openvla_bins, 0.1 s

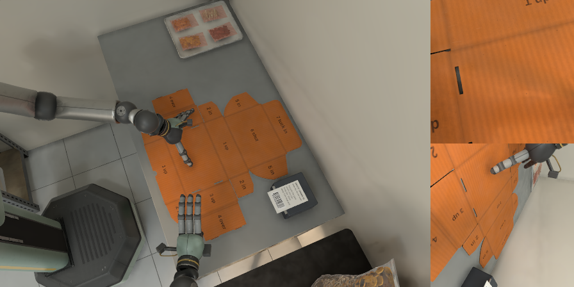R -58 219 1009, 9 -67 74, -13 -74 -66, 126, tips 0 -92 134, 23 90 136, 0 90 136, -23 90 136. L -92 -20 1247, 54 21 81, 8 95 -30, 126, tips 0 102 125, 23 -102 129, 0 -102 129, -23 -102 129. Base. Camera 1929, 0 -37 -93

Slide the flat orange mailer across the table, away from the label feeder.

128 128 128 128 128 128 255 128 130 129 128 126 129 128 126 129 128 126 129 128 130 132 128 128 128 255 128 128 128 128 128 128 128 128 128 128 128 128 128 128 128
